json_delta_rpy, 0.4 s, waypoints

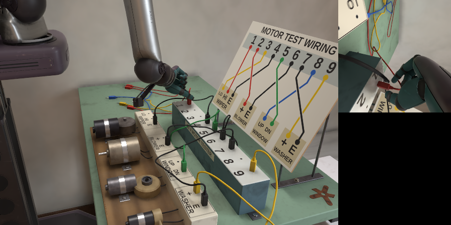R 512 -87 121, 81 -2 -59, 2 100 0, 10, tips 17 29 124, 15 64 125, 7 44 73, -10 40 65, -22 39 57. Base. Camera 148 -930 489, 30 85 -43, 94 -33 0

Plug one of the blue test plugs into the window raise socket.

{"arm": {"position": {"x": -39.4, "y": 7.5, "z": 33.5}, "rotation": {"roll": 0.2, "pitch": 3.7, "yaw": -0.4}, "thumb": {"thumb_x": -1.8, "thumb_y": 0.6, "thumb_z": 0.0}, "index": {"index_x": -0.6, "index_y": 0.1, "index_z": 0.4}, "middle": {"middle_x": -0.1, "middle_y": 0.4, "middle_z": 0.2}, "ring": {"ring_x": 0.0, "ring_y": -0.1, "ring_z": 1.2}, "little": {"little_x": 0.2, "little_y": 0.0, "little_z": 2.9}}}
